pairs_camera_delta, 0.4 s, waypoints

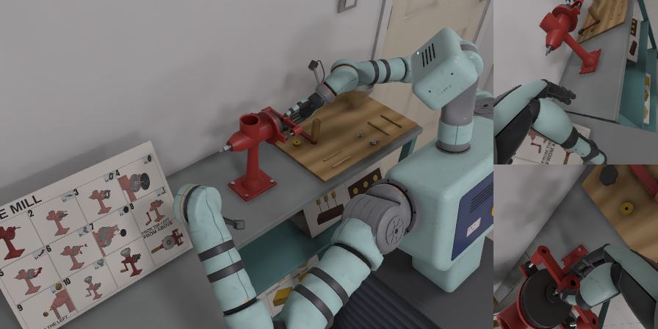R 113 -131 1304, -81 41 -43, -13 59 80, 16, tips 13 24 104, 20 53 105, 5 52 105. L -76 142 1036, 0 74 67, -1 67 -74, 81, tips 13 10 103, 18 -89 104, 3 -89 105. Base. Camera 1779, 0 -75 -67

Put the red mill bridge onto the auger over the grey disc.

R: position x=-8 y=+4 z=-5 rotation rx=-0.1 ry=-0.1 rz=+0.1 grip=-15 thumb thumb_x=+2 thumb_y=+19 thumb_z=-6 index index_x=-1 index_y=-10 index_z=-4 middle middle_x=+0 middle_y=-9 middle_z=-4 | L: position x=+0 y=+0 z=+0 | base forward=+0 left=+0 turn_left=+0.0
